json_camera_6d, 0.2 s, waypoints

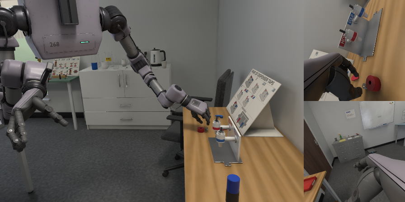R -276 79 581, 67 72 -17, -53 30 -79, 96, tips 15 -12 123, 26 105 124, 5 106 125, -16 106 122, -40 102 103. L 277 110 1189, 47 73 50, -73 -1 69, 14, tips 15 -26 124, 22 -67 126, 5 -44 74, -11 -40 66, -27 -38 59. Base. Camera 525, -5 -95 -30
{"right": {"position": [-0.276, 0.079, 0.581], "rotation": [0.520, -0.623, -0.584, -0.531, 0.300, -0.792], "gripper": 0.096, "thumb": [0.015, -0.012, 0.123], "index": [0.026, 0.105, 0.124], "middle": [0.005, 0.106, 0.125], "ring": [-0.016, 0.106, 0.122], "little": [-0.040, 0.102, 0.103]}, "left": {"position": [0.277, 0.110, 1.189], "rotation": [-0.505, 0.689, -0.521, -0.725, -0.011, 0.688], "gripper": 0.014, "thumb": [0.015, -0.026, 0.124], "index": [0.022, -0.067, 0.126], "middle": [0.005, -0.044, 0.074], "ring": [-0.011, -0.040, 0.066], "little": [-0.027, -0.038, 0.059]}, "base": [0.000, 0.000, 0.000]}

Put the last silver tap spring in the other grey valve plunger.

{"right": {"position": [-0.276, 0.079, 0.581], "rotation": [0.520, -0.623, -0.585, -0.531, 0.301, -0.792], "gripper": 0.096, "thumb": [0.015, -0.012, 0.123], "index": [0.026, 0.105, 0.124], "middle": [0.005, 0.106, 0.125], "ring": [-0.016, 0.106, 0.122], "little": [-0.040, 0.102, 0.103]}, "left": {"position": [0.281, 0.117, 1.193], "rotation": [-0.499, 0.690, -0.525, -0.731, -0.009, 0.682], "gripper": 0.014, "thumb": [0.015, -0.026, 0.124], "index": [0.022, -0.067, 0.125], "middle": [0.005, -0.044, 0.074], "ring": [-0.011, -0.040, 0.066], "little": [-0.027, -0.038, 0.059]}, "base": [0.000, 0.000, 0.000]}
